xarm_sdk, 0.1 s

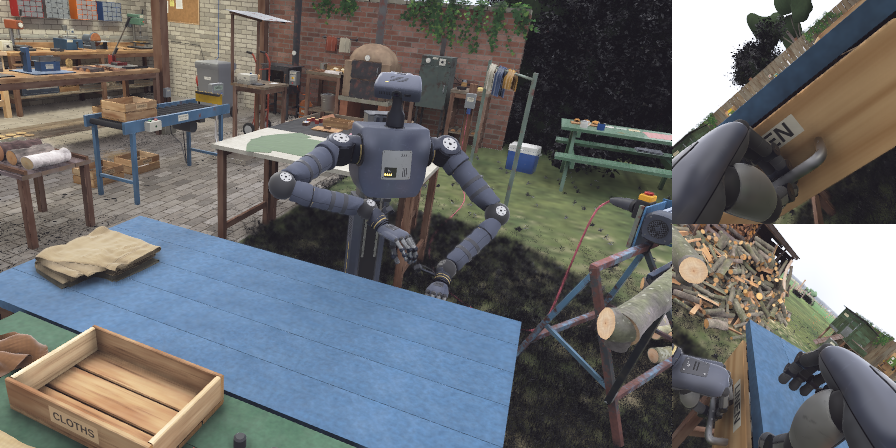R 461 -71 888, 37 22 -90, 77 48 43, 56, tips 15 11 125, 21 82 126, 4 83 125, -12 83 122, -27 85 109. L 532 6 702, 45 -36 -81, -63 51 -58, 0, tips 15 -39 123, 21 -47 123, 5 -45 122, -12 -49 120, -28 -53 110. Base. Camera 1848 -765 1621, -88 28 -38, 26 96 9
right.set_servo_cartesian([461.3, -71.1, 887.9, 154.8, 0.5, 121.5])
right.set_gripper_position(498)
right.move_thumb(15.3, 11.2, 124.6)
right.move_index(20.8, 82.3, 125.6)
right.move_middle(3.8, 82.7, 125.0)
right.move_ring(-12.1, 83.0, 121.9)
right.move_little(-27.2, 84.9, 109.4)
left.set_servo_cartesian([531.6, 5.7, 701.8, -144.4, 0.3, -129.0])
left.set_gripper_position(0)
left.move_thumb(15.4, -38.6, 123.0)
left.move_index(20.7, -47.4, 122.7)
left.move_middle(5.4, -45.1, 122.1)
left.move_ring(-12.0, -48.9, 120.0)
left.move_little(-27.8, -53.4, 110.0)
base.move(0.0, 0.0, 0.0)

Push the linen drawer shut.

right.set_servo_cartesian([461.2, -71.4, 888.1, 154.8, 0.5, 121.5])
right.set_gripper_position(496)
right.move_thumb(15.6, 10.7, 124.5)
right.move_index(20.6, 82.2, 125.6)
right.move_middle(3.8, 82.5, 124.9)
right.move_ring(-12.1, 83.1, 121.9)
right.move_little(-27.1, 84.9, 109.5)
left.set_servo_cartesian([539.8, 1.0, 707.7, -144.1, 0.0, -128.5])
left.move_thumb(21.3, -76.5, 101.5)
left.move_index(19.8, -32.7, 114.1)
left.move_middle(5.1, -39.9, 118.9)
left.move_ring(-11.7, -46.9, 119.0)
left.move_little(-26.7, -49.2, 108.7)
